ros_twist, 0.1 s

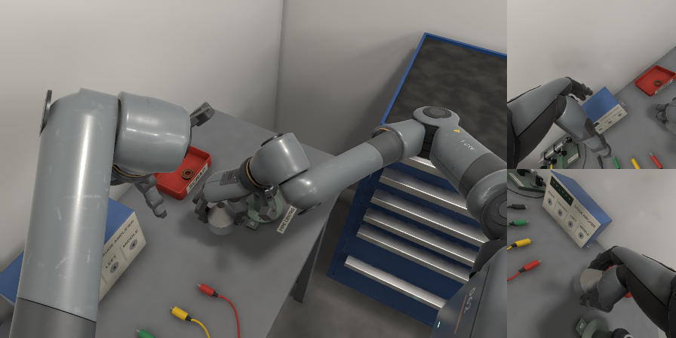R 547 -105 939, 1 1 -100, 95 33 1, 48, tips 16 17 124, 27 81 125, 6 82 125, -13 41 57. L 606 41 1149, 0 0 -100, -100 0 0, 96, tips 17 13 122, 29 -106 123, 6 -107 125, -18 -107 121. Base. Camera 264 247 1633, 33 -55 -77, -85 -53 1

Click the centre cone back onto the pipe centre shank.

right_twist: {linear: {x: -0.025, y: -0.093, z: 0.226}, angular: {x: 0.00, y: 0.00, z: 0.00}}
right_gripper: {position: 0.034}
right_thumb: {thumb_x: 0.000, thumb_y: 0.000, thumb_z: 0.000}
right_index: {index_x: 0.000, index_y: 0.000, index_z: 0.000}
right_middle: {middle_x: 0.000, middle_y: 0.000, middle_z: 0.000}
right_ring: {ring_x: -0.001, ring_y: 0.018, ring_z: -0.006}
left_twist: {linear: {x: 0.000, y: 0.000, z: 0.000}, angular: {x: 0.00, y: 0.00, z: 0.00}}
left_gripper: {position: 0.096}
left_thumb: {thumb_x: 0.000, thumb_y: 0.000, thumb_z: 0.000}
left_index: {index_x: 0.000, index_y: 0.000, index_z: 0.000}
left_middle: {middle_x: 0.000, middle_y: 0.000, middle_z: 0.000}
left_ring: {ring_x: 0.000, ring_y: 0.000, ring_z: 0.000}
cmd_vel: {linear: {x: 0.000, y: 0.000}, angular: {z: 0.00}}
